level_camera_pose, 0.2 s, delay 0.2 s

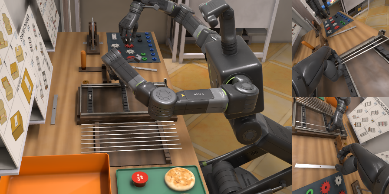R -36 832 1794, 0 100 0, -54 0 -84, 22, tips 15 28 124, 24 65 125, 6 65 125, -10 40 66, -21 40 59. L -54 932 1535, 19 98 2, 9 0 -100, 0, tips 17 -38 107, 19 -52 108, 7 -45 62, -10 -43 56, -22 -42 51. Base. Camera 1803, 3 54 84, 100 -5 0
R491708698500600500446500416022t500500500i500500500m500500500r500500500l500500500 L486733634519598502509500400000t500500500i500500500m500500500r500500500l500500500 B500500500

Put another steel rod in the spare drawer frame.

Rr500500499l500500499 L486737634520598502509501400000t500497499i501505497m500501501r500500501
